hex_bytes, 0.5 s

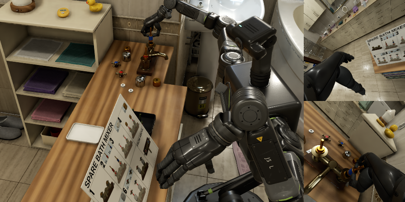R 13 909 1646, 0 100 0, -100 0 2, 8, tips 18 31 106, 18 62 108, 7 45 62, -10 42 56, -22 41 51. L 92 623 500, 0 100 0, 99 0 16, 96, tips 15 12 123, 21 -106 124, 4 -106 125, -13 -107 122, -28 -104 102. Base. Camera 1838, 1 64 77, 100 -2 0

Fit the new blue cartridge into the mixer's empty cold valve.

804800877800800800FFF800800800800800800800800800800800800800800800800800800800800800000800800800800800800800800800800800800800800800800800800
